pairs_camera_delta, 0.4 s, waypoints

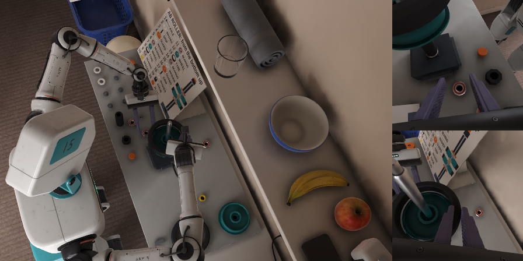R -43 31 1480, -2 -25 97, 98 17 6, 16. L -216 -7 1636, 5 86 50, -96 18 -21, 53. Base. Camera 1586, 13 -39 -91

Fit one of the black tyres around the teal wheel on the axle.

R: position x=-3 y=+8 z=+18 rotation rx=+0.0 ry=-0.1 rz=-0.2 grip=-16 | L: position x=+1 y=+0 z=+0 rotation rx=+0.1 ry=+0.0 rz=-0.3 | base forward=+0 left=+0 turn_left=+0.0
